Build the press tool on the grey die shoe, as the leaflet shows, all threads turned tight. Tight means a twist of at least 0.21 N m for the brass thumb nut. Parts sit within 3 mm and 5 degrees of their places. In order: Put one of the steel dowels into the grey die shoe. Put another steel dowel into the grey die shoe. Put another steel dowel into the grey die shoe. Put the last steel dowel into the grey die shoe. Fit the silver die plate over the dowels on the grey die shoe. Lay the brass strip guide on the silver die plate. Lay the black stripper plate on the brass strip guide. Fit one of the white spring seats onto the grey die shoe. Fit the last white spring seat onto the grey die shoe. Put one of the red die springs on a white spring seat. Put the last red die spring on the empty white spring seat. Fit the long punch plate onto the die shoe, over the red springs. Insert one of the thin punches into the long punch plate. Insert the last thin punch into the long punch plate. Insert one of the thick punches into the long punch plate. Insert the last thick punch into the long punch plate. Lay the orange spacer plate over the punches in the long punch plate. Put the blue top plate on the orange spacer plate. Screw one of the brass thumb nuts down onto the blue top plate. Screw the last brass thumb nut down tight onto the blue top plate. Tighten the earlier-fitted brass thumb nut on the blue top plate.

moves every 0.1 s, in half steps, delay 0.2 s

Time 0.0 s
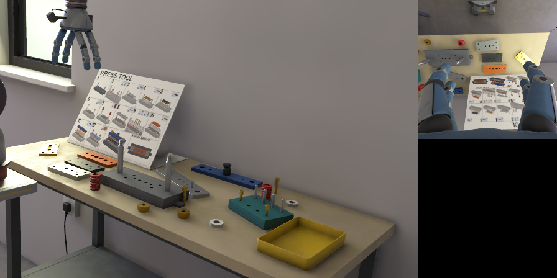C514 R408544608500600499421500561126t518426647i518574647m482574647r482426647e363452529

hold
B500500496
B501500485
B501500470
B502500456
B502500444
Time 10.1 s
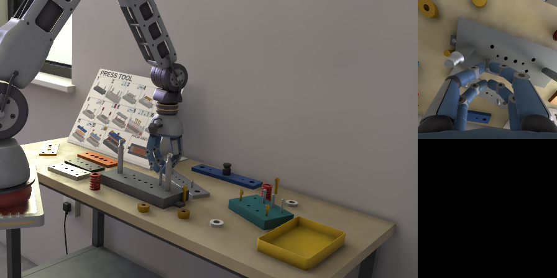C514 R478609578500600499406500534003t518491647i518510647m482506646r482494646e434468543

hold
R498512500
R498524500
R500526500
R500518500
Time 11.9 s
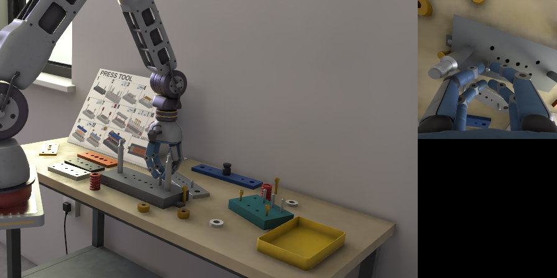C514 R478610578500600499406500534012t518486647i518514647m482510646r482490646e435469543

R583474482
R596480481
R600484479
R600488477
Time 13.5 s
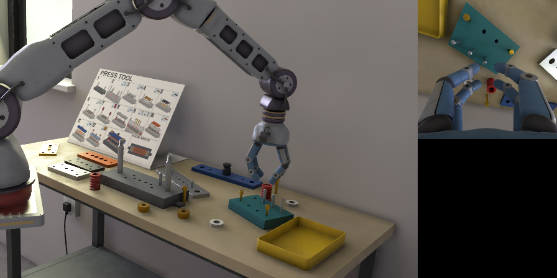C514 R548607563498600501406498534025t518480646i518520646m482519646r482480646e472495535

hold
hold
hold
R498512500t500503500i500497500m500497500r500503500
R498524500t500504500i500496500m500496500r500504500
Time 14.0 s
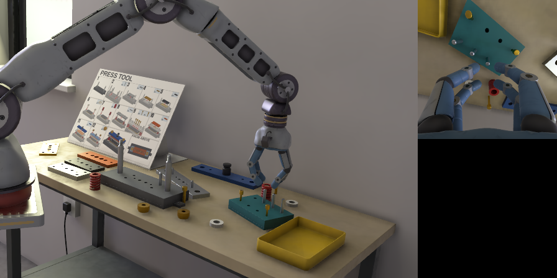C514 R549607563499600501406499534025t518480646i518520646m482519646r482480646e472496535

R498530500t500504500i500496500
R500528500t500504500i500496500m500496500r500504500
R500522500t500504500i500496500m500496500r500504500
R500514500t500504500i500496500m500496500r500504500
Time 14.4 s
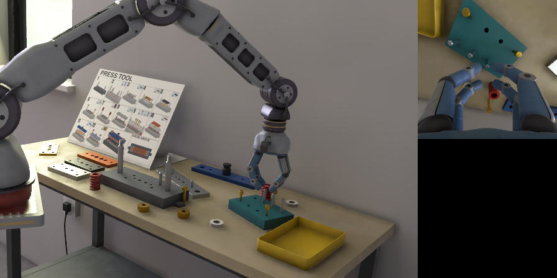C514 R548613563499600501406499534016t518484646i518516646m482516646r482484646e473498536

Rt500504500i500496500m500496500r500504500
Rt500504500i500496500m500496500r500504500
Rt500504500i500496500m500496500r500504500
Rt500504500i500495500m500496500r500504500
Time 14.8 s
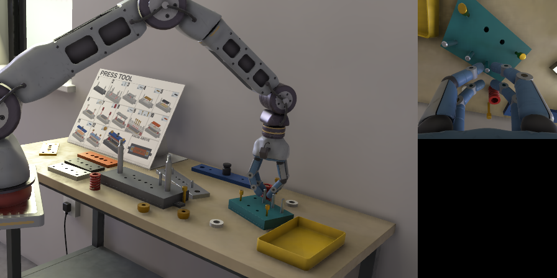C514 R548615563499600501406499534008t518488646i518512646m482512646r482488646e474499536

Rt500499500i500501500m500496500r500504500
Ri500500499m500496500r500504500
Rt500503499i500496498m500498499r500502499
Rt500508498i500490497m500494497r500506497
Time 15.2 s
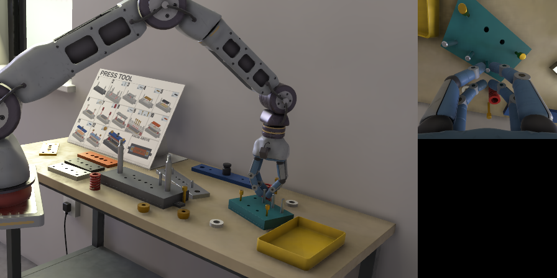C514 R548615563499600500406499534007t518489647i518512647m482507647r482493647e474499536

Ri500490497
hold
hold
R500498500
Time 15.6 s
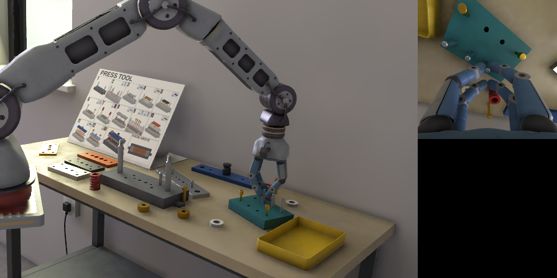C514 R548615563499600500406499534003t518491647i518510647m482506646r482494646e474499536

R500484500
R498468500
R494452501500502500500
R483446505500506500500
R456442516500514500500
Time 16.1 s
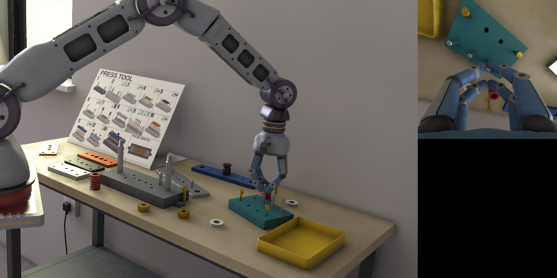C514 R548609563499600501406499535003t518491647i518510647m482506646r482494646e472496536

R426446524500518500500
R404458532500520500500
R397472534500520502500
R393484536500520502500
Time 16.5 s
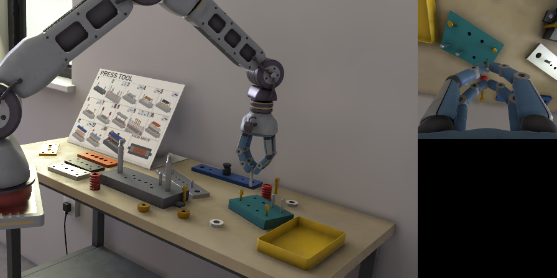C514 R534598568500600501411500545003t518491647i518510647m482506646r482494646e460483536

R393490536500520502500
R393494536500520502500
R393500536500520502500
R393504536500520502500
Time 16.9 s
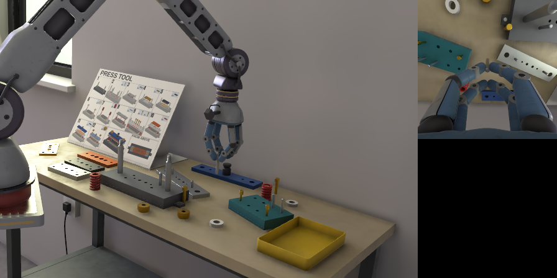C514 R512595575500600500418499558003t518491647i518510647m482506646r482494646e446473538

R392506538500520502500
R392510538502520500500
R393512536502520500500
R395516534500520502500
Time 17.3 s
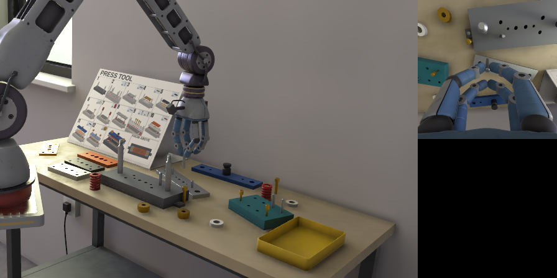C514 R486597584500600500429500571003t518491647i518510647m482506646r482494646e434467541

R395520534500520502500
R402528533502520502500
R414530530502518502500
R447530520500512502500
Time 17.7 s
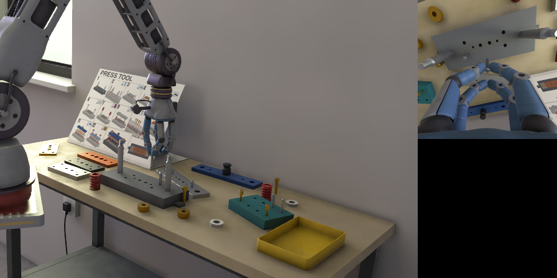C514 R465601591499600500440499580003t518491647i518510647m482506646r482494646e425465545

R476526509
R491518502
R496510501502500500500
hold
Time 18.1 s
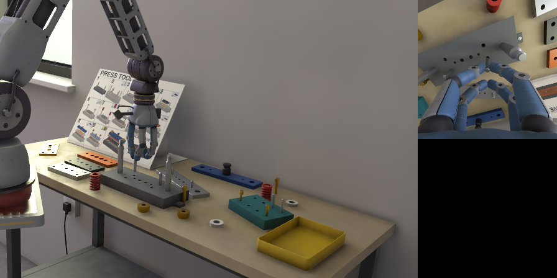C514 R459606593499600500443499582003t518491647i518510647m482506646r482494646e424466549

hold
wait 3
R502500498
R503502496
R502504498
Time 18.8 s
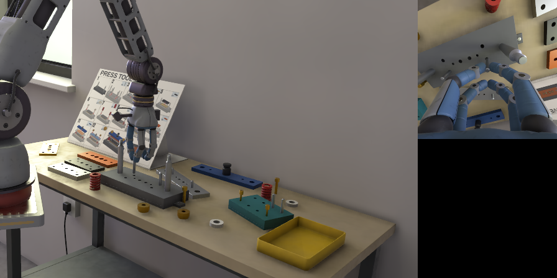C514 R460606593499600501443499582003t518491647i518510647m482506646r482494646e424466549

R500504498
R500506500
R500506500
R500508500
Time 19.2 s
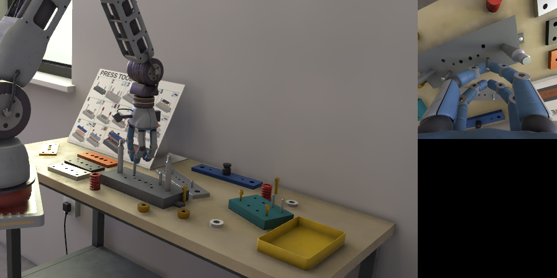C514 R460608592499600501443499582003t518491647i518510647m482506646r482494646e425467549

R500506500
hold
hold
hold
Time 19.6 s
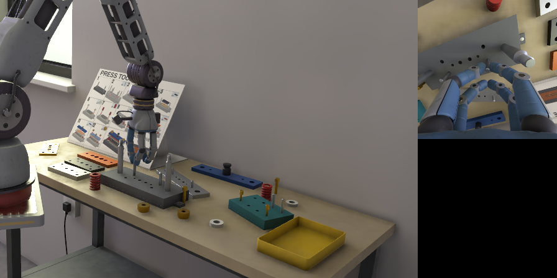C514 R460609592499600501443499582003t518491647i518510647m482506646r482494646e426467550

R500512500
R500524502
R500526502
R500518500
hold
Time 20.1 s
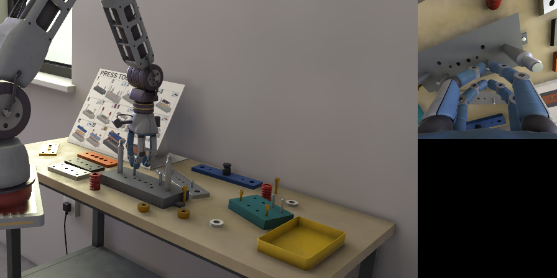C514 R460612593499600501443499582003t518491647i518510647m482506646r482494646e427469552

hold
hold
Rt500503499i500495499m500497499r500503499
R500498500t500501500i500499500m500499500r500501500
Rt500499500i500501500m500501500r500499500
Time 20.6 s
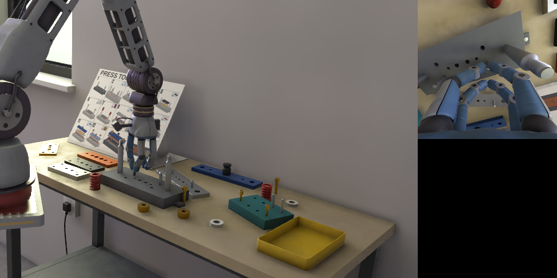C514 R460613593499600501443499582004t518491647i518511647m482506646r482494646e428470553

hold
Rt500499499i500501499m500501499r500499499
R500498500t500499500m500502500r500498500
R502482498t500495500i500505500m500505500r500495500
R509464496500498500500t500492500i500508500m500509501r500491501
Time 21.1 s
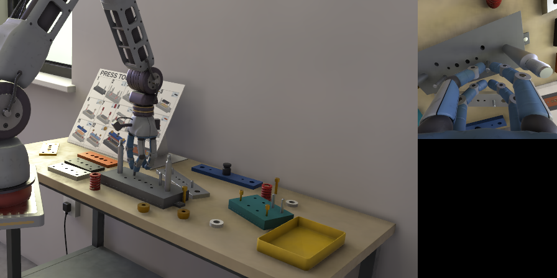C514 R460613593499600501443499582007t518489647i518512647m482508646r482492646e428469552

R535460487500492500500t500492500i500508500m500510501r500490501
R564468476500488500500t500495499i500505499
R586478466498484500500i500502500m500505500r500495500
R595480462498482500500
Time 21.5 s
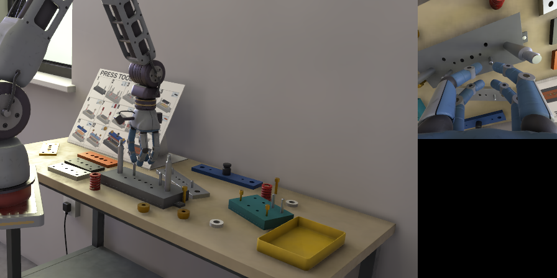C514 R467606590499600501439499580023t518481647i518520647m482517647r482482647e428467547

R600486461500480500500
R602488459500480498500
R602490459498482498500
R602492459498482498500
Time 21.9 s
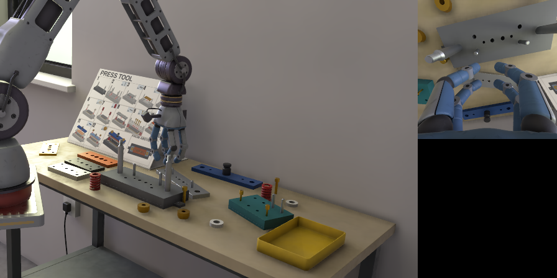C514 R485603583498600501430498572024t518480646i518521647m482520647r482480647e437469542

R602494461498482500500
R602496461500480500500
R604496462500480498500
R602498459498482498500
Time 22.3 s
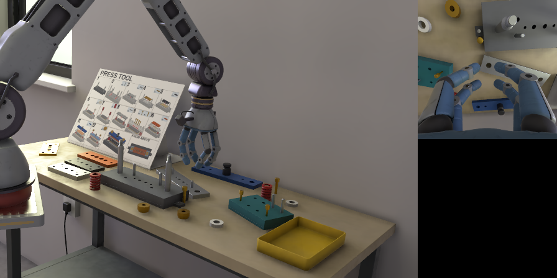C514 R509601573498600500420499560024t518480646i518521647m482520647r482480647e448474539

R602500459498482498500
R602502459500482498500
R602504461500480498500
R602508461500480500500
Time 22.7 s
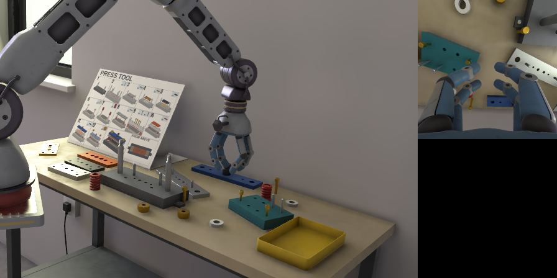C514 R531601565499600500413499548024t518480646i518521647m482520647r482480647e459482535

R595514464498482500500
R582520468498486498500
R553524480500490498500
R527526489500494498500
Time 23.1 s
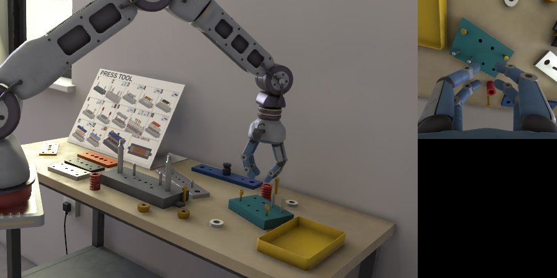C514 R548603558499600500407499538024t518480646i518521647m482520647r482480647e471494532

R509516498
R502506500
hold
hold
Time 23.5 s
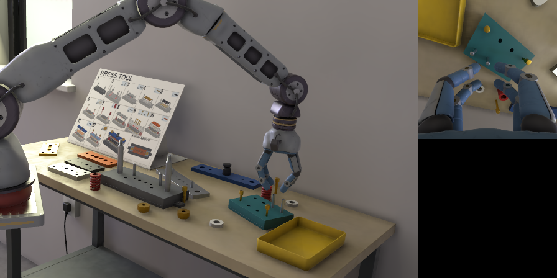C514 R554608555500600500406500534024t518480646i518521647m482520647r482480647e474498532

hold
R498512500t500503500i500496500m500497500r500503500
R498524500t500505500i500494500m500495500r500505500
R498530500
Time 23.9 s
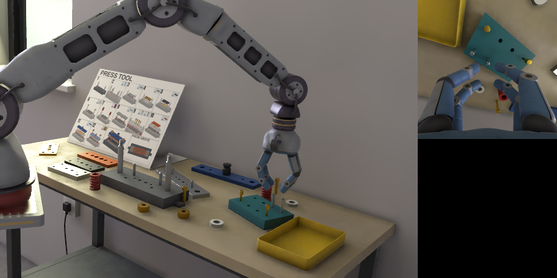C514 R554608556500600500406500534023t518481646i518520647m482520646r482480646e474498532

R498528500t500505500i500494500m500495500r500505500
R500522500t500505500i500494500m500495500r500505500
R500514500i500494500m500495500r500505500
R500506500t500505500i500494500m500495500r500505500
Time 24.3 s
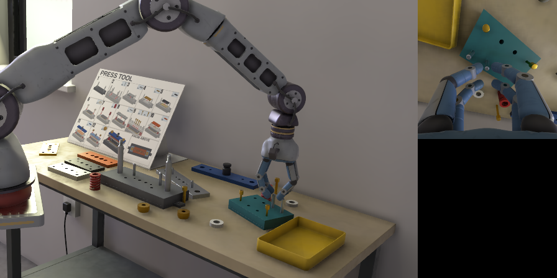C514 R553614556500600500406500534010t518487646i518513647m482514647r482486647e476500532

Rt500505500i500494500m500495500r500505500
Rt500499500i500499499m500495500r500505500
Rm500495500r500505500
Rt500504498i500493497m500497498r500503498
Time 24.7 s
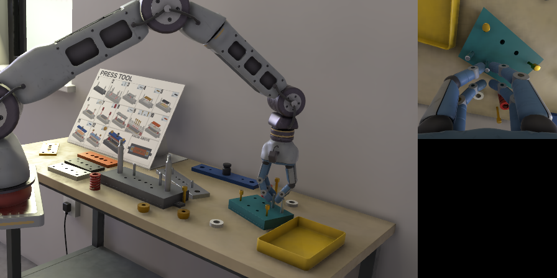C514 R553615556500600500406500534004t518490647i518510648m482508647r482492647e476501533

Rt500509497i500489496m500494496r500506496
Ri500490497
hold
Ri500490496m500495498r500505498
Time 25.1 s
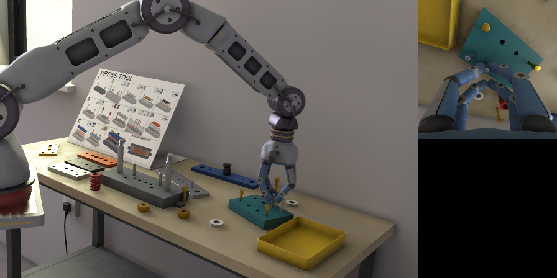C514 R553615556500600500406500534003t518490647i518510647m482506645r482494645e476501533

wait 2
R500498500
R500484500
R498468498
R491460492500498500500
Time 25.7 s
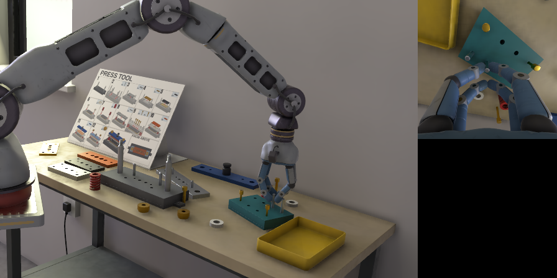C514 R553614556500600500406500534003t518490647i518510647m482506645r482494645e476500532

R481458484500494500500
R460450476500490500500
R437444469500486502500
R416444473500484502500
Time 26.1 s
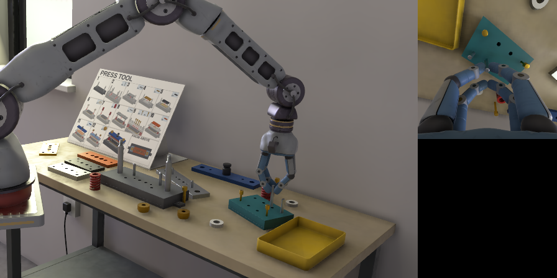C514 R549605552500600500405500530003t518490647i518510647m482506645r482494645e470492530

R406450481500482500500
R400456490500480500500
R397462496500482502500
R394468501500482502500
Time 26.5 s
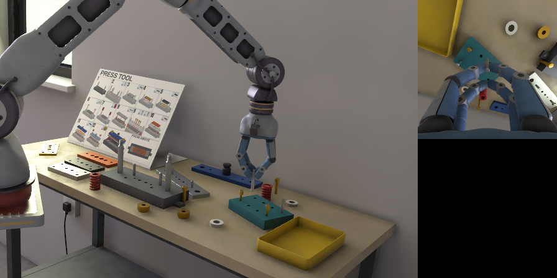C514 R533595548500600500402500519003t518490647i518510647m482506645r482494645e455476526

R393474507500482502500
R393480513500482502500
R392486519500482502500
R391492523500482500500
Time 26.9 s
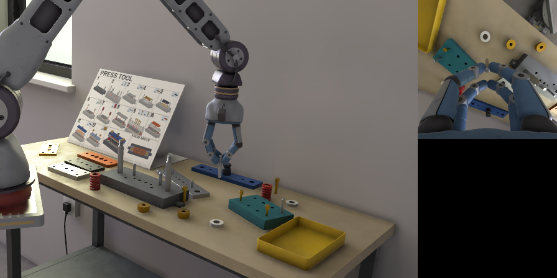C514 R511588549500600500400500506003t518490647i518510647m482506645r482494645e438465524

R394498528500482500500
R398506532500482502500
R400516539500482502500
R411532549502482502500
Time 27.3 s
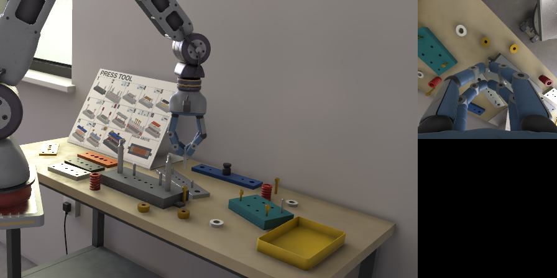C514 R488587554501600500400501493003t518490647i518510647m482506645r482494645e423458524

R425548556502482502500
R456566558500482502500
R481570555500484502500
R500558541502488500500
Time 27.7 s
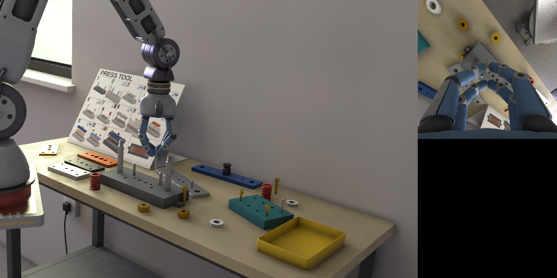C514 R470594565500600500402500480003t518490647i518510647m482506645r482494645e422459531

R504538521502494500500
R505522507
R504512503
hold
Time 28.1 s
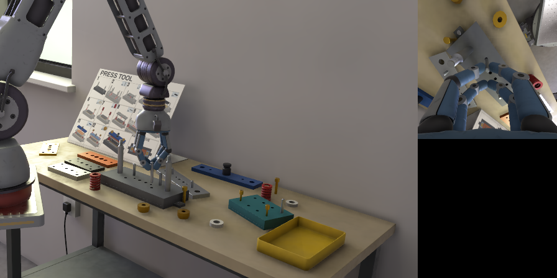C514 R470605572499600500404499473003t518490647i518510647m482506645r482494645e429464538

hold
R500500500
R500500500500498500500
hold
hold
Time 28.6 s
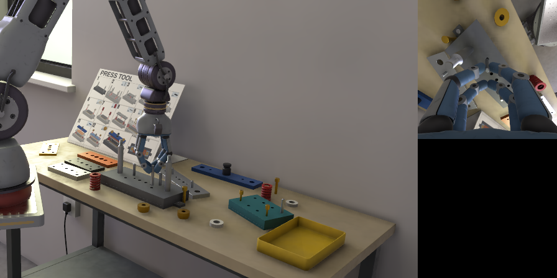C514 R470606572499600500404499472003t518490647i518510647m482506645r482494645e429464539

R500504502
R498506502
R498508500
R500508500
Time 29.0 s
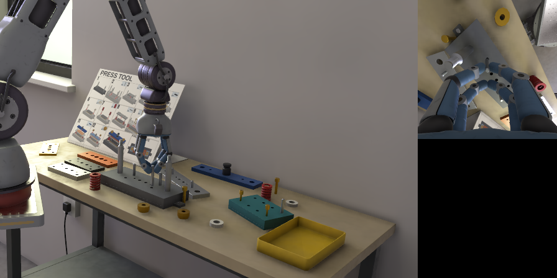C514 R470607572499600500404499472003t518490647i518510647m482506645r482494645e429465539

R500508500
R500506500
hold
hold
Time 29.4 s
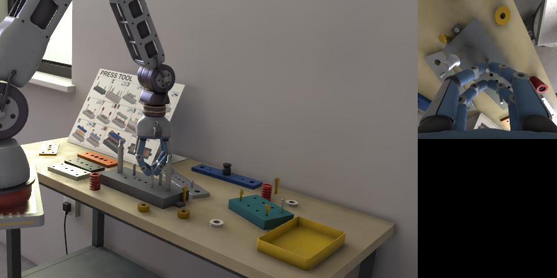C514 R470609572499600500404499472003t518490647i518510647m482506645r482494645e430465540

hold
R500512500
R502524500
R502526500
R502518500
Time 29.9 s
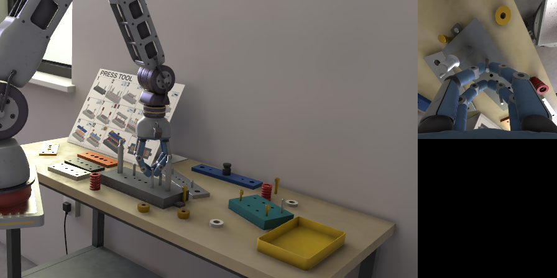C514 R470610572499600500404499472003t518490647i518510647m482506645r482494645e432467541

hold
hold
hold
Rt500503499i500495498m500497499r500503499
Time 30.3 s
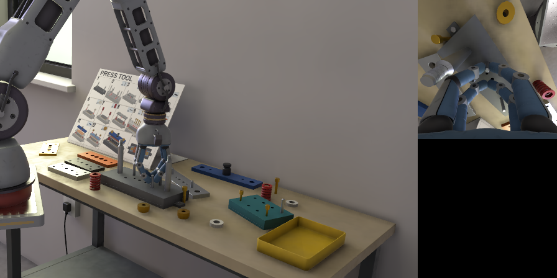C514 R470613572499600500404499472003t518490647i518510647m482506645r482494645e434468542

R500498500t500501500i500499500m500499500r500501500
Rt500499500i500501500m500501500r500499500
hold
Rt500499500i500501500m500501500r500499500
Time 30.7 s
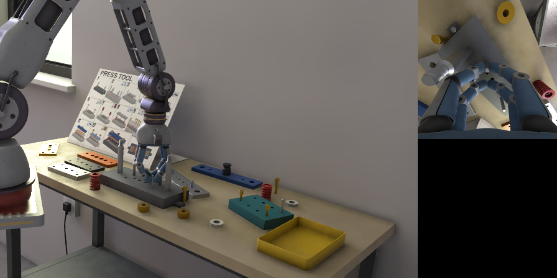C514 R470613572499600500404499472005t518489647i518511648m482507646r482493646e434468542

R500496500t500499500m500502500r500498500
R500476500t500495500i500505500m500505500r500495500
R500450500t500492499i500508499m500509500r500491500
R500426500500504500500i500508499m500510501r500490501
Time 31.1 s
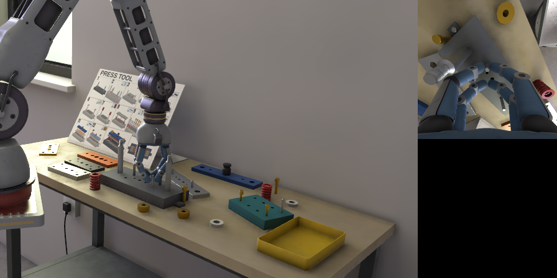C514 R470611572499600500404499472009t518487647i518512648m482509646r482491646e432467541

R504416499500508500500m500508501r500492501
R526414493500514500500
R552422486500522500500
R576442479500528500500
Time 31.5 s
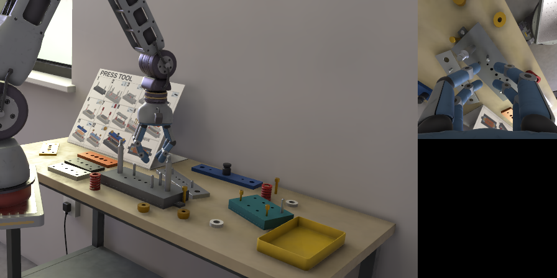C514 R472595572500600500403500477023t518480646i518520647m482519646r482481646e423460533

R591464473500528500500m500501500r500499500
R602482472498528500500
R604494472498528500500
R604504472500528500500
